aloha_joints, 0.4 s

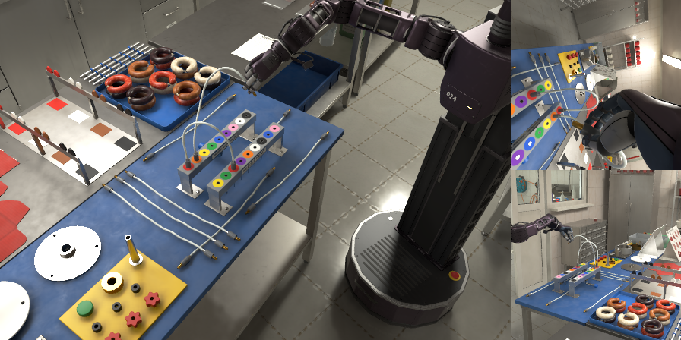R joints 107 62 -98 92 60 -56 5, 614 -353 324, 34 -47 -81, 90 42 13, 10, tips 13 27 105, 22 49 106, 5 50 105, -9 36 47, -19 36 43. Torso joints 751. Base. Camera 1190 497 1077, -39 -56 -73, -82 57 0
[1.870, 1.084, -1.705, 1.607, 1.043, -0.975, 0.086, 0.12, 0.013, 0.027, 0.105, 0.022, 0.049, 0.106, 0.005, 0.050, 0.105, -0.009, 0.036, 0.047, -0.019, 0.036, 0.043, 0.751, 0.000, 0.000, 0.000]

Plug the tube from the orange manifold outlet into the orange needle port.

[1.787, 0.810, -1.821, 1.629, 0.607, -1.192, 0.352, 0.00, 0.018, 0.053, 0.094, 0.018, 0.035, 0.100, 0.005, 0.039, 0.100, -0.009, 0.036, 0.047, -0.018, 0.036, 0.043, 0.752, 0.000, 0.000, 0.000]
